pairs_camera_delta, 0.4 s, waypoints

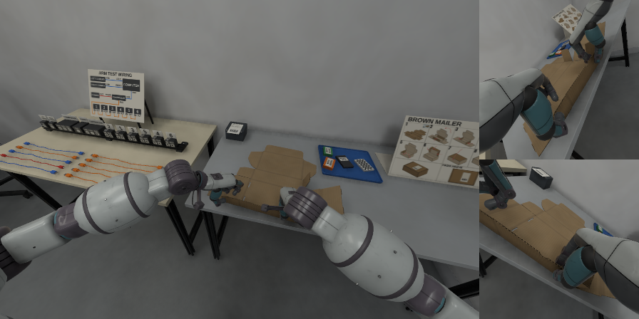R 170 209 677, 0 75 67, 22 -65 73, 0, tips 22 43 152, 29 61 154, 6 60 152. L -42 155 704, 14 68 72, -80 51 -32, 17, tips 24 -32 133, 26 -84 135, 8 -55 93. Base. Camera 655, 0 -75 -66

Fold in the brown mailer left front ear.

R: position x=+0 y=+5 z=+4 rotation rx=-0.5 ry=-0.2 rz=-0.1 thumb thumb_x=+4 thumb_y=+28 thumb_z=-11 index index_x=+0 index_y=-21 index_z=-10 middle middle_x=+1 middle_y=-7 middle_z=-4 | L: position x=+13 y=-17 z=+51 rotation rx=-0.1 ry=+2.4 rz=+2.1 grip=-1 thumb thumb_x=+0 thumb_y=+0 thumb_z=+0 index index_x=+0 index_y=+0 index_z=+0 middle middle_x=+0 middle_y=-1 middle_z=-1 | base forward=+0 left=+0 turn_left=+0.0
